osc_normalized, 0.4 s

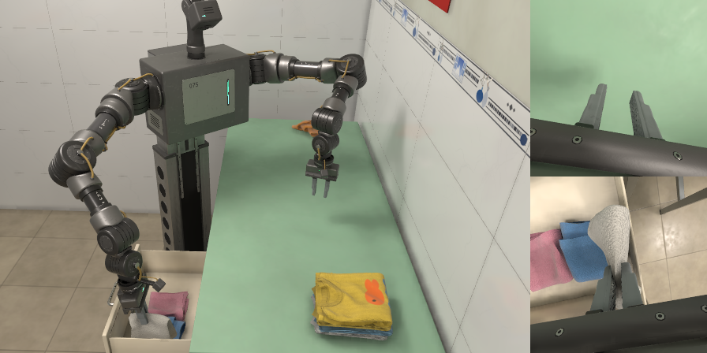R 551 -496 780, 15 10 -98, 78 -62 5, 9. L 501 229 907, 0 0 -100, -82 -57 0, 32. Base. Camera 1461 -803 1838, -66 53 -53, 61 79 3

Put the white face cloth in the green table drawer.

[-0.011, 0.011, -0.090, -0.188, -0.248, 0.003, 0.90, 0.000, 0.000, 0.000, 0.000, 0.000, 0.000, 0.42, 0.000, 0.000, 0.000]
